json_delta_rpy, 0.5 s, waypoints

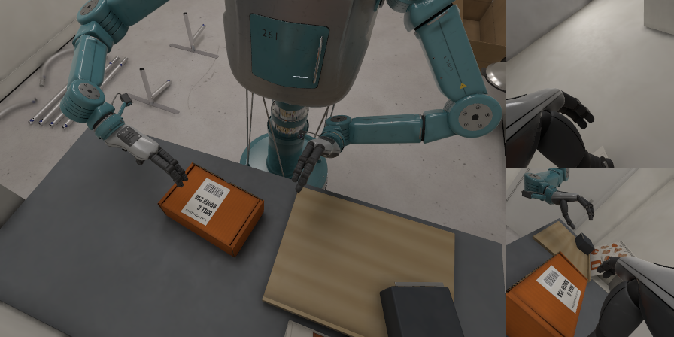R 531 -183 917, 13 27 -95, 19 94 29, 96, tips 15 -32 110, 21 125 111, 4 126 112. L 467 133 949, 94 -18 -28, -27 6 -96, 59, tips 15 -10 125, 21 -84 126, 4 -84 125. Base. Camera 784 156 1499, -49 -20 -85, -34 94 -3

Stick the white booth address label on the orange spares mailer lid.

{"right": {"position": {"x": -59.3, "y": -76.9, "z": 34.0}, "rotation": {"roll": 0.3, "pitch": 0.2, "yaw": 0.1}, "thumb": {"thumb_x": -0.1, "thumb_y": 0.1, "thumb_z": 0.4}, "index": {"index_x": -0.1, "index_y": 0.5, "index_z": 0.5}, "middle": {"middle_x": -0.1, "middle_y": 0.1, "middle_z": -0.1}}, "left": {"position": {"x": 3.4, "y": 14.0, "z": 10.0}, "rotation": {"roll": -0.1, "pitch": 0.0, "yaw": 0.0}, "thumb": {"thumb_x": 0.0, "thumb_y": 0.3, "thumb_z": 0.0}, "index": {"index_x": 0.0, "index_y": -0.2, "index_z": 0.0}, "middle": {"middle_x": 0.1, "middle_y": -0.2, "middle_z": 0.0}}, "base": {"forward": 0.2, "left": 0.4, "turn_left": 0.0}}
